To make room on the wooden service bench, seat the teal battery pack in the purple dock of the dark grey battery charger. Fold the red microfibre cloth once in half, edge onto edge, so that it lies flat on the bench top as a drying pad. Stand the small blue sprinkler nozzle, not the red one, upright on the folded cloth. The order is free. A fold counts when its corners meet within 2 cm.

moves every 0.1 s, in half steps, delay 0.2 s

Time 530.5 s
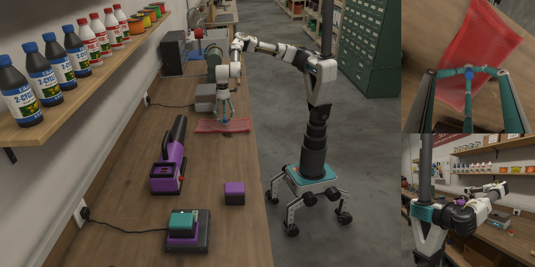C532 R514707607500600500492500400018t500488697i514509699m485509699e551618690

Rt500499500i501501499m499501499
Rt500498500i501501500m499501500
Rt500489501i508504500m493504500
Rt500482501i513507500m488506500
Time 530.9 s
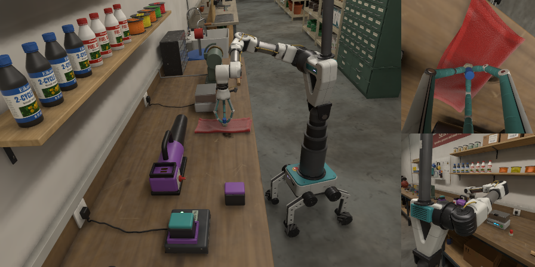C532 R514707607500600500492500400023t500485697i516510699m483511699e551618690

Rt500481501i515508500m485508500
Rt500488501m490505500
Rt500494501
hold
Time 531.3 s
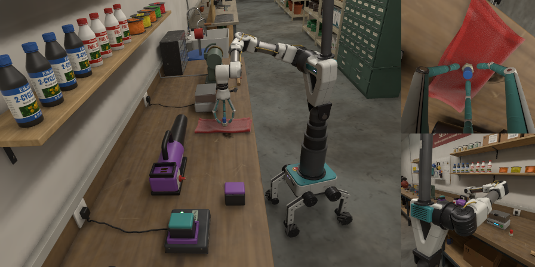C532 R514707607500600500492500400058t500465699i530518700m469518699e551618690

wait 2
R502484499
R502466499
R504440499
R506422502e512466501
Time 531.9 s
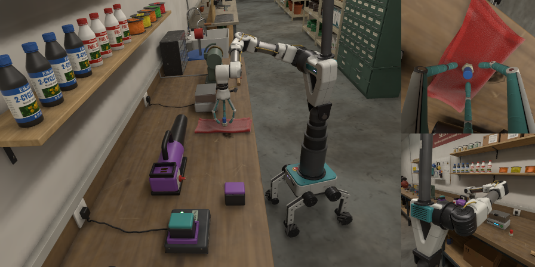C532 R514706607500600500492500400061t500463700i532519699m468519699e551618690

R512414509e517460513
R519412522e521456524
R532414544
R543418565
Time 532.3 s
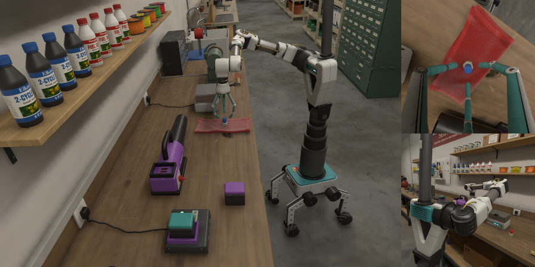C532 R514695608499600500492500400061t500463700i532519699m468519699e553612692

R555424581
R562428588
R564434589e541472596
R559440584e542474585
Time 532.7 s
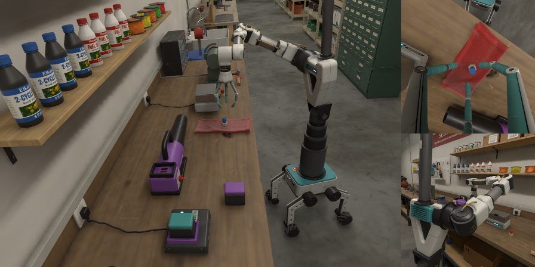C532 R521682618499600500492500400061t500463700i532519699m468519699e558606704

R549452567
R535464548
R522480526
R512490511
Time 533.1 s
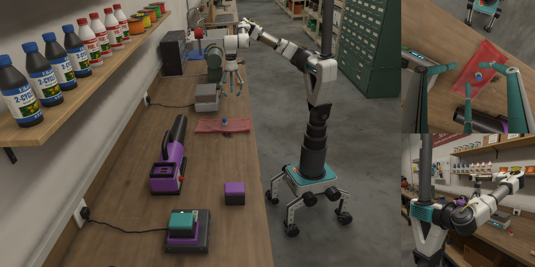C532 R529673630499600499492499400061t500463700i532519699m468519699e564602717

hold
hold
hold
hold
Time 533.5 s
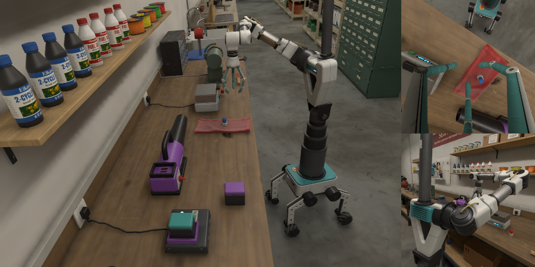C532 R531672633499600500492500400061t500463700i532519699m468519699e565601718

hold
hold
hold
hold
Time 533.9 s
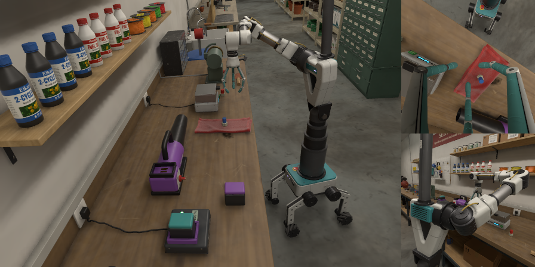C532 R531672633500600500492500400061t500463700i532519699m468519699e565601718

hold
hold
hold
hold
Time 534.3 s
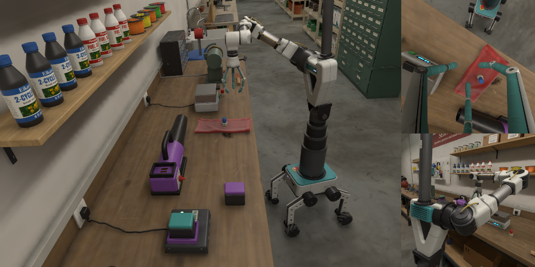C532 R531672633500600500492500400061t500463700i532519699m468519699e565601718

done
